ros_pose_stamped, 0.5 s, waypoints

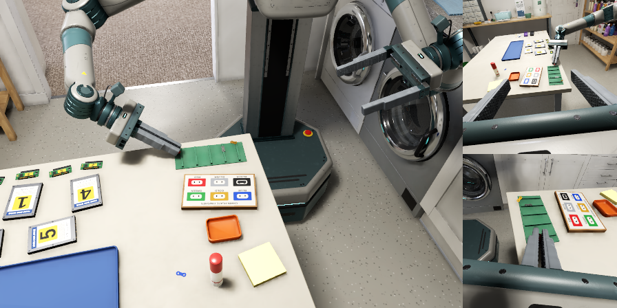R 522 -414 30, 23 83 -50, 96 -27 -1, 6. L 579 7 232, 7 -95 -31, -100 -9 4, 128. Camera 1232 -356 736, -69 9 -72, 12 99 1
right_pose: {position: {x: 0.5219, y: -0.4140, z: 0.0298}, orientation: {x: -0.693, y: -0.522, z: -0.395, w: 0.302}}
right_gripper: {position: 0.0063}
left_pose: {position: {x: 0.5787, y: 0.0072, z: 0.2318}, orientation: {x: 0.605, y: -0.536, z: 0.424, w: 0.409}}
left_gripper: {position: 0.1280}

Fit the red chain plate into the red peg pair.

right_pose: {position: {x: 0.6003, y: -0.3778, z: 0.0512}, orientation: {x: -0.693, y: -0.584, z: -0.323, w: 0.273}}
right_gripper: {position: 0.0074}
left_pose: {position: {x: 0.5788, y: 0.0073, z: 0.2317}, orientation: {x: 0.604, y: -0.536, z: 0.424, w: 0.409}}
